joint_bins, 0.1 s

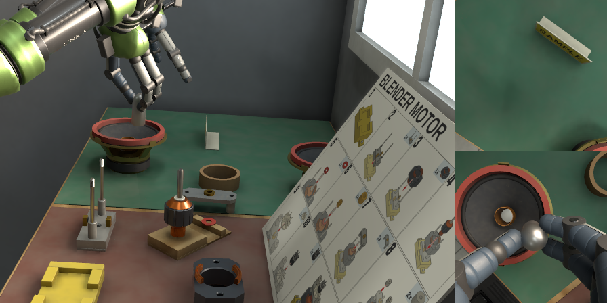R joints -43 30 86 44 -102 86, 471 257 146, 20 29 -94, 81 -58 0, 14, tips 0 -15 145, 12 15 146, -12 16 147. L joints 42 11 116 46 -104 91, 503 480 151, 37 22 -90, 52 -85 0, 126, tips 0 78 144, 12 -76 145, -12 -77 145. Torso joints 600. Base. Camera 602 -754 437, 3 94 -35, 100 0 7

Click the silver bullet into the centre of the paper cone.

125 129 124 126 132 129 1 128 128 128 128 128 128 128 128 128 128 128 128 128 128 128 254 128 128 128 128 128 128 128 128 128 128 128 128 128
